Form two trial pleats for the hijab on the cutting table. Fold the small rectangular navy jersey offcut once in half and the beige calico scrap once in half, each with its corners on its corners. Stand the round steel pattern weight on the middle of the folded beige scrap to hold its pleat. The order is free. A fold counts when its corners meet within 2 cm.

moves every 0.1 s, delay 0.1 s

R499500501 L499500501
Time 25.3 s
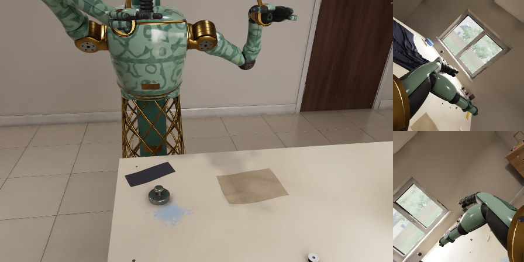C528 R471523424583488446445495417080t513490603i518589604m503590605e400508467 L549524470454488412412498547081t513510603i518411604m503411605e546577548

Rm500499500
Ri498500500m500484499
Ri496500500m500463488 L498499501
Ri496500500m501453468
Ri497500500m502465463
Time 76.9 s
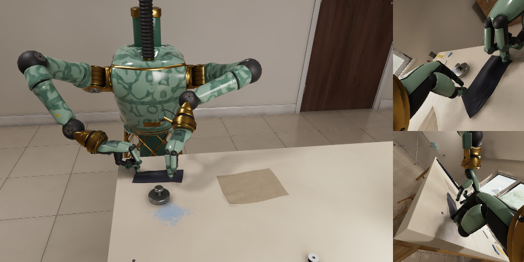C528 R461622425547586481585450483000t518537568i515539604m505536562e388559459 L485619416496598480521521596000t513470605i513452605m505463562e538566476

Ri500497499 L499508500500501500500
L499505501
Ri500498499 L500503501
R500502500500499500500 L500503500
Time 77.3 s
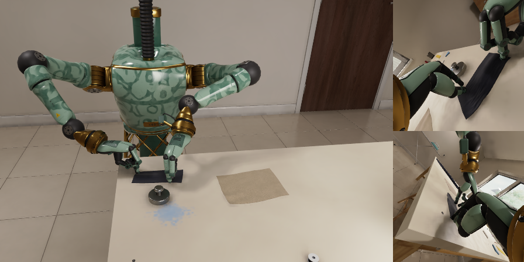C528 R460622425547586481585450483000t518537568i515538604m505536562e388559459 L485621416496598480522521595000t512468604i513452605m505463562e538567475

Lt501502500
hold
Ri499500500 Lt501503500
Lt501503501
L502502500500495500500t501504501
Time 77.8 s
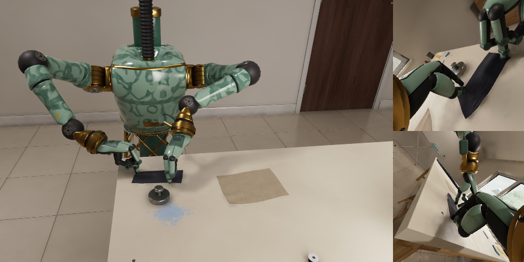C528 R460622425547586481585450483000t518537568i515538604m505536562e389559459 L485621416496598480522521595000t512468604i513452605m505463562e538567475

L504502499500490500500
Ri499500500 L506502498500486500500
L507502498500484501500t500504501
Ri499500500 L508501498500483501500
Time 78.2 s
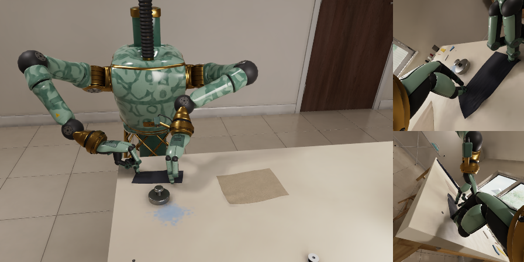C528 R460622425548586481585450483000t518537568i515539604m505536562e389559459 L487621415499598480503520598000t515469604i513452605m505463562e535567473

L508501499500482500500t498504501
L508502499500482500500
L508502499500482500500t497504501
L508501500500484499500
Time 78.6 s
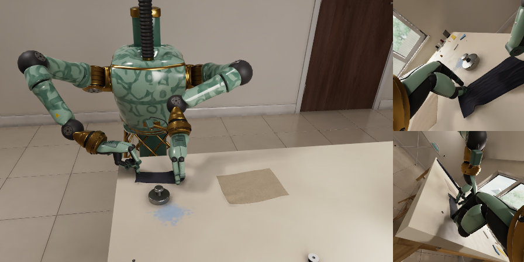C528 R460622425548586481585449483000t518537568i514540605m505536562e389559459 L490621414504598480477520595000t515470604i513452605m505463562e530566471

Ri500499500 L507501501500487499500t496503501
L505502500499492500500
L503502501
Lt496501501
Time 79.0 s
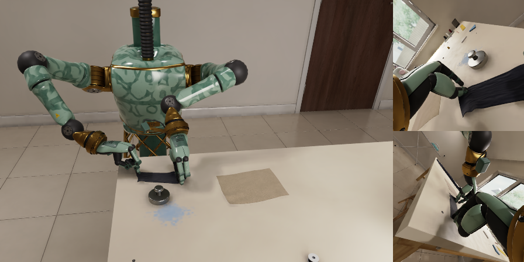C528 R460622425547586481585450483000t518537568i514541605m505536562e389559459 L491620414507598481466521592001t514471605i513452605m505463562e528566470

hold
Ri500498499 Lt496499500
R501500501 L503499501500499500500t498493499i500504500
R501497501 L504494501t499492499
R501492501499500501500i500498499 L506487501500497500500i500505500
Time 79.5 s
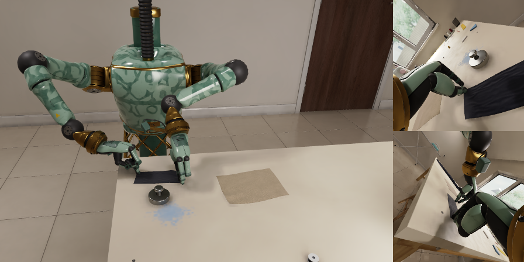C528 R461622424547586481585450483000t518537568i515539604m505536562e389559459 L492619414507598481465520591000t512466605i514455605m505463562e528565470

R500487502499500502500i500499500 L509481502500494500500t501494499i501505499
R500483502499499503500 L514477502499490499500t501494500i501506499
R501480501499499505500i500501500 L520477502499487499500i501503499
R502479500498499506500i500502501 L524479502500486500500t501496498i501505498
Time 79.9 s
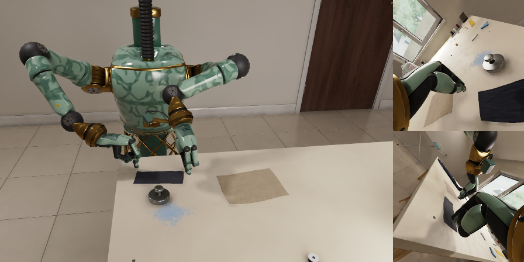C528 R460615424543588480587454485000t518537568i515538604m505536562e391551463 L498610414510598482452521585000t512465606i514456606m505463562e529560473

R503479499498498508500i500501500 L525481501500485500500t500498499i500502500
R502481499498498508500 L522484501500486500500
R502483500498499508500i500501500 L519487501500488500500t500496498i500502499
R501489500499499506500 L512491501500492500500t501495498i501504499m500500499
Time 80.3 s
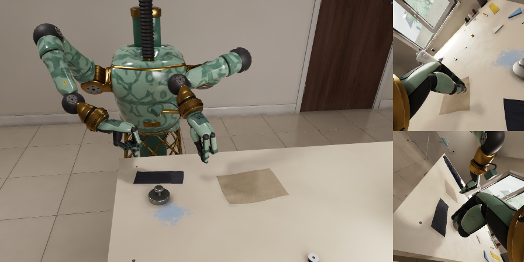C528 R461607423534592479592463488000t518537568i515538604m505536562e398543468 L507603414513598484437520575000t512466605i514456606m505463562e530558475

R500495500i499502501 Lt501494498i501505498m500500498
L500500501i501506498m500500497
Lm500500497
hold
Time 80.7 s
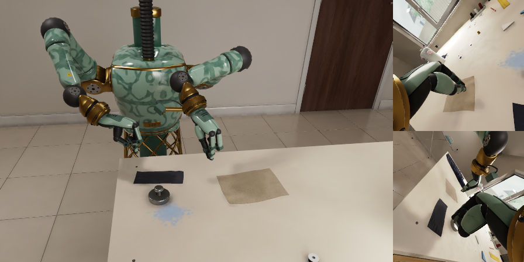C528 R461605423531593479594467489000t518537568i515539604m505536562e403539470 L509602414513598485433520572000t512465605i514456606m505463559e530557475

Lt501495498m500500498
Li501505498
R501501502 L501500501
hold
R501500502 L501500501
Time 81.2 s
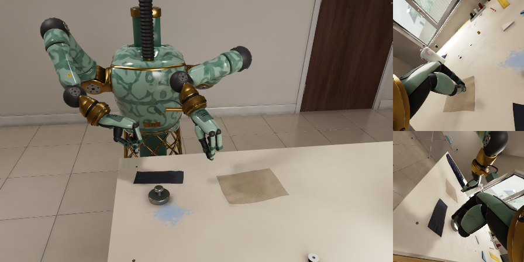C528 R461605423531593479594467489000t518537568i515539604m505536562e403540470 L509602414514598485433520572000t512465604i515456605m505463558e530557475

Lt501496498i501504499
R500500501
Ri500502501
Rt500500508i499509503
Rt498492525i498525504
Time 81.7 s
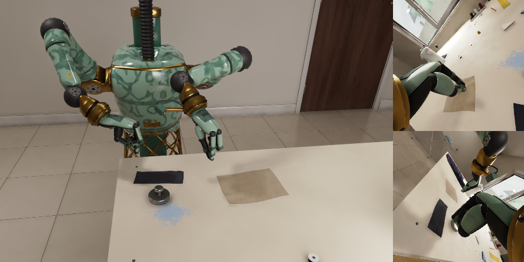C528 R461605423531593479594466489000t518537568i514541605m505536562e403540470 L510602414514598485433520572000t512465604i515456606m505463558e530557475

Rt496471535i498539501
Rt495457527i499540497
Rt497462512
Rt499476500
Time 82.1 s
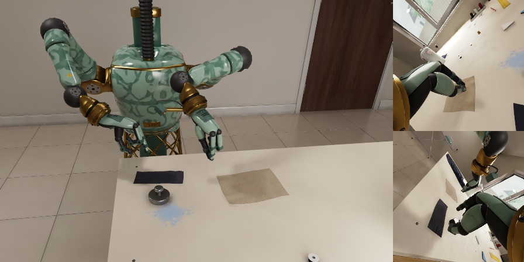C528 R461605423531593479594466489040t513506605i512582606m505536562e403540470 L510602414514598485433520572000t512465604i515457606m505463558e530557475

Rt500489498 Li500503499
hold
Lt500496499
Lt499509500i502491502
Lt499517500i503489502
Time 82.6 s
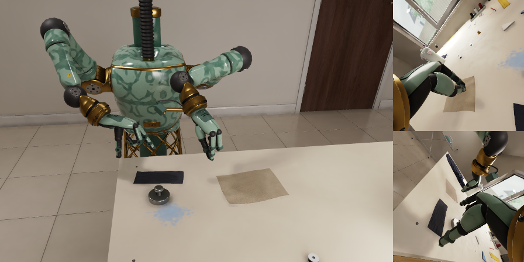C528 R461605423531593479594466489060t513489603i513589604m505536562e403540470 L510602414514598485433520572000t512465604i515456606m505463558e530557475

Lt499515500i502490502
Li501490501
Lt500503500i501490500
Li501490500
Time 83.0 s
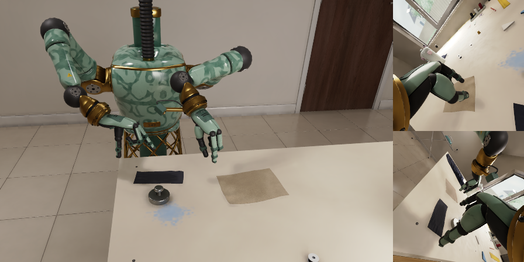C528 R461605423531593479594466489061t513489603i513589604m505536562e403540470 L510602414514598485433520572016t511481604i518441608m505463558e530557475

Li500494499
Lt500499500i500500498
Li500503498
Li500504498
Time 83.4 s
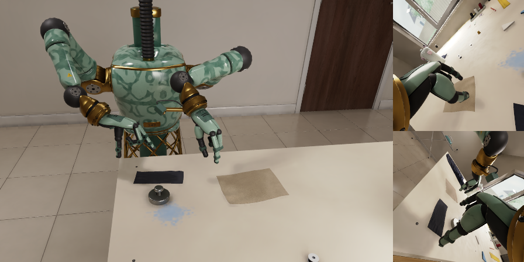C528 R461605423531593479594466489061t513489603i513589604m505536562e403540470 L510602414514598485433520572016t511480604i518440605m505463558e530557475

Li500503499
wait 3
Ri501500500m499500506
Ri503500500m499506521
Ri504501500m498527538
Rm500546535
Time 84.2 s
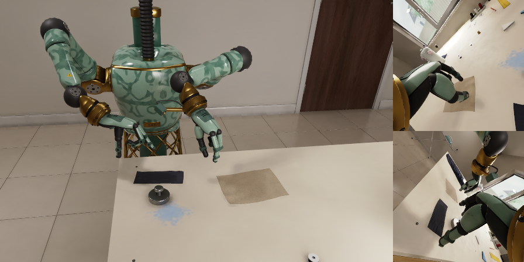C528 R461605423531593479594466489061t513489603i515587605m503537577e403540470 L510602414514598485433520572015t511480604i518441605m505463558e530557475

Ri501502500m500547521
Rm499529505
Rm499514500
hold
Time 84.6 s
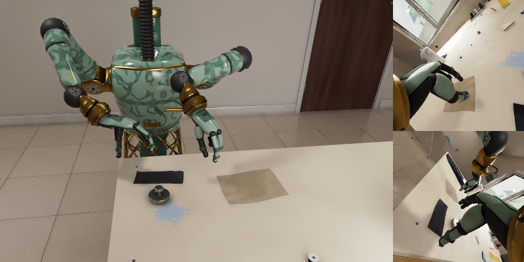C528 R461605423531593479594466489080t513489603i517589604m504586606e403540470 L510602414514598485433520572015t511480604i518441605m505463558e530557475

R501500501t500505501i500491501m500494499 L502499502499498500500
R504500501t500512501i500484501m500489499 L508499502498494501500
R507499501499499501500t500514501i500486501m500489500 L515498502497489503500
R511499500498498502500t500513500i501488500m500488500 L523498503496484504500e507506500
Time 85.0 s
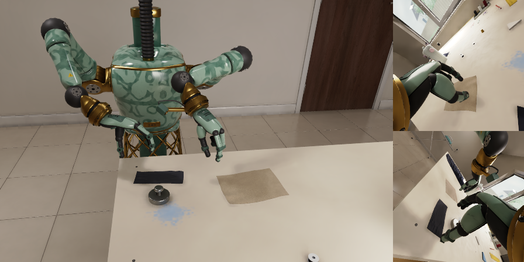C528 R463605423530593479594467489065t513500605i517575605m504579605e404539470 L513601415513598484427520565015t511480604i518441605m505463558e531557476

R514499500499498503500t500512500i500488500m500488500 L528498504494480504500
R515500500499498503500t499513500i500489500m500488500 L532499505493477505500
R515500500498498503500t500512500i500488500m500488500 L534499505493475506500
R514500500499498503500t500511500i500495500m500488500 L534500505493475506500
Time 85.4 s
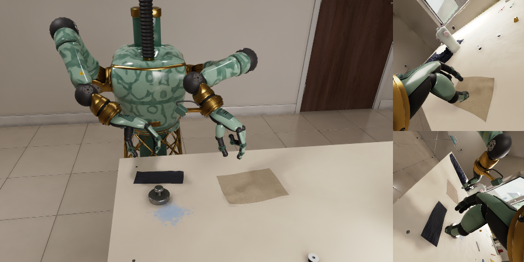C528 R469605423526594478596471493036t513514605i518561605m504565605e411539469 L527601416511597478408518534015t511480604i518441605m505463558e536559478

R514500500499498502500t500509500i500494500m500495500 L534502505493475506500
R514501500498498502500t500503500m500495500 L534503504493475506500
R513501500499498503500t500501500i500499500m500499500 L533503504493475505500
R513502501499498503500t500505499i500495499m500496500 L528504504494478504500
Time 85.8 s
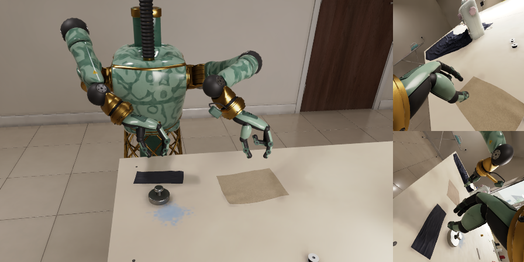C528 R476605422523595477597476497023t513521605i518556606m504557605e419539469 L543602417511595472401510494015t511480604i518441605m505463558e539561479

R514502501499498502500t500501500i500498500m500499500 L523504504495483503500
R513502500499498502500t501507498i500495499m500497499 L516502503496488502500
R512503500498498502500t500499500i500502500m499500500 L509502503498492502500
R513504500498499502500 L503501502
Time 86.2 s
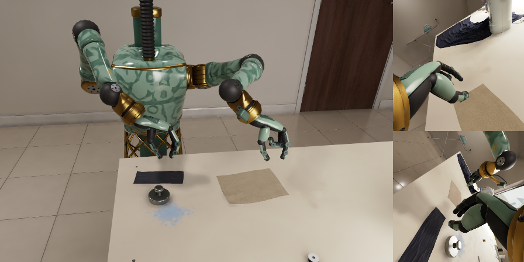C528 R481606422520595476598479500016t513525604i518553605m504555605e424540469 L551603418513594469403505475015t511480604i518441605m505463558e540563479

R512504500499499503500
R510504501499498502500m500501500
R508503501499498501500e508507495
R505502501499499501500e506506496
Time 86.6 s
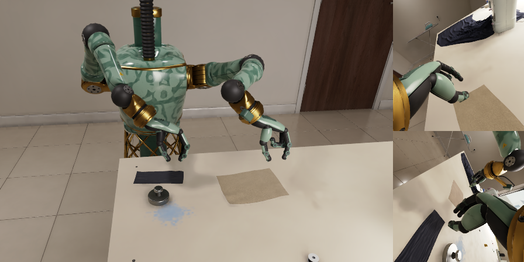C528 R487608421517595475599483503020t513523604i518556605m503556605e430543469 L551603418513594470404505473015t511480604i518441605m505463558e540563479

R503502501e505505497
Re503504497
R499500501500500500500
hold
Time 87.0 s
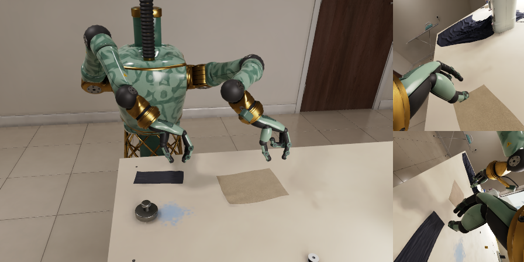C528 R489609421516595475599484503020t513523604i518556605m503556605e431543469 L551603418513594470404505473015t511480604i518441605m505463558e540563479

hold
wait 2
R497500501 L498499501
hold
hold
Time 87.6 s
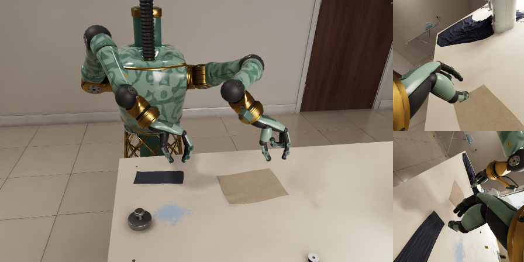C528 R488609421516595475599484503020t513523604i518556605m503556605e431543468 L551603418513594470404505473015t511480604i518441605m505463558e540563478

hold
R498505500505500503500
R498512499510499506500e514516491
R499519499512498508500e513523485
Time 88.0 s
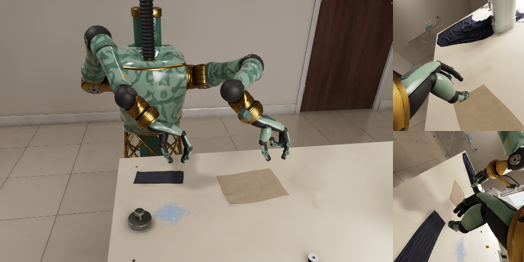C528 R488610421513597480599487503020t513523604i518556605m503556605e434546467 L551603418513594470404505474015t511480604i518441605m505463558e540563478

R498523499513499508500
R498521500510500506500
R498516501505499503500
R498511502502499501500
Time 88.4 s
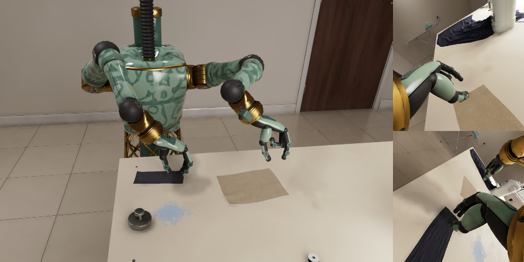C528 R487620421503600497600497503020t513523604i518556605m503556605e438555462 L551603418513594470404505474015t511480604i518441605m505463558e540563478

R498506502501500501500
R499504502
hold
Rt501502500i500499500m500499500
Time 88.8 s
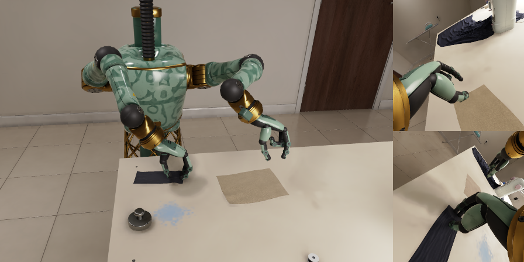C528 R487621421502600498600498503020t512523604i517556605m503556605e439556462 L551603418513594469404505473015t511480604i518441605m505463558e540563478

Rt501506499i500496499m501498499
Rt502511498i500494499m501497499 L499500501
Rt501509498m500497499
Rt501505499
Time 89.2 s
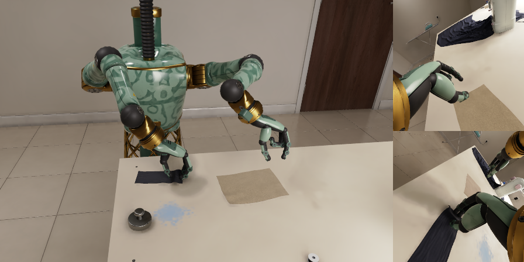C528 R487621421502600498600498503010t513530603i517551604m504554604e439556462 L551603418513594470404505474015t511480604i518441605m505463558e540563478

Rt500500501m500499500
Rt500500501m500499500
Rt501506498i500495499m500497500
R498502501t501513495i500490497m500494499
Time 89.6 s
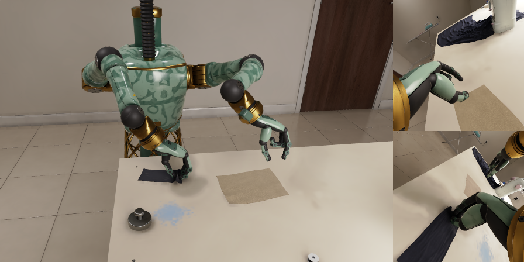C528 R487621421502600498600498503005t513533603i517549604m504552604e439556461 L551603418513594470404505473015t511480604i518441605m505463558e540563478

Rt501513495m500494499
Rt501512495i499492497
Rt501513495i499491497m500496499
Rt501513494i499490496
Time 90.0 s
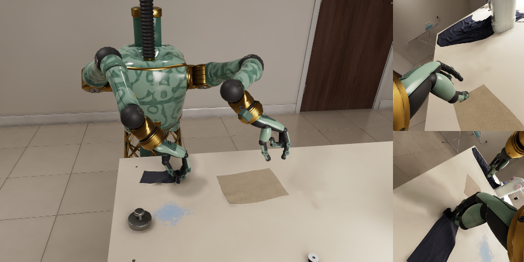C528 R487622421502600498600498503000t514536602i517547604m503547604e439556461 L551603418513594470404505474015t511480604i518441605m505463558e540563478

hold
R499500501t502514494i500489496m500496499
R498498502
R498496502i499489496e496500497
R499494502t501515494i498489496m501496498e495501496
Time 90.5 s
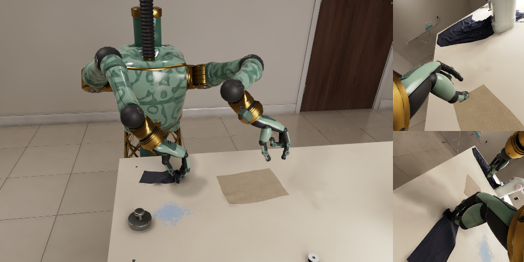C528 R487621421502600498600498504000t513536602i519547604m503546604e438555461 L551603418513594470404505474015t511480604i518441605m505463558e540563478

R499493502
R498493502i499488495
Ri500487495m500495498
R499499501
